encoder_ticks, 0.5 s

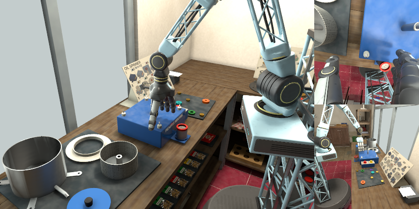R joints -26 21 -24 128 15 34 94, 552 37 171, 0 -1 -100, -24 -97 1, 152, tips 0 -92 176, 30 91 178, 0 90 178, -30 91 178. Torso joints 475. Base. Camera 376 1023 755, 17 -87 -46, -98 -20 1
1756,2287,1773,3503,2214,2430,3122,152,0,-92,176,30,91,178,0,90,178,-30,91,178,475,0,0,2048

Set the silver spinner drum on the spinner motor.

1700,2320,1797,3391,2165,2485,3120,126,0,-76,176,30,72,179,0,71,178,-30,72,178,475,0,0,2048
